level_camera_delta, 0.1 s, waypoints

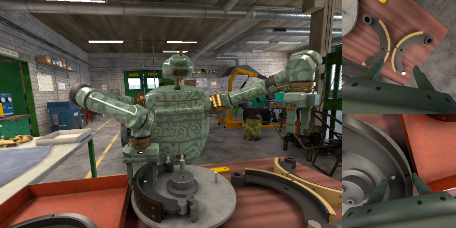R -105 286 487, -1 100 0, -100 -1 -3, 67. L 434 137 530, 0 100 1, 90 0 44, 78. Base. Camera 358, -1 14 99, 100 4 0

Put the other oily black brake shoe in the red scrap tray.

R499514500501500500500 L500500500 B500500500
